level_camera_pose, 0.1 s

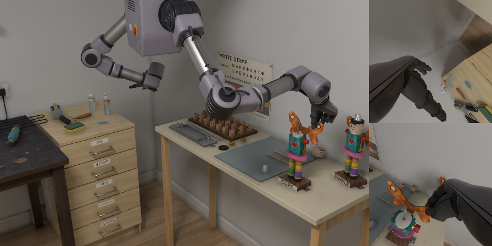R 463 590 1436, -15 97 21, 79 -1 61, 0, tips 15 42 124, 21 54 125, 5 53 125, -12 42 56, -28 40 51. L -261 631 2127, -84 42 33, -45 -24 -86, 96, tips 15 12 123, 26 -105 124, 5 -106 125, -16 -106 122, -40 -102 103. Base. Camera 1643, -1 37 93, 100 3 0
R616647609485597521579499561000t500500500i500500500m500500500r500500500l500500500 L435658782416542533455476414096t500500500i500500500m500500500r500500500l500500500 B500500500

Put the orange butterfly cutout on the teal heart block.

R615648608486597522578498562000t504527487i499486494m500486493r500500501l500500501
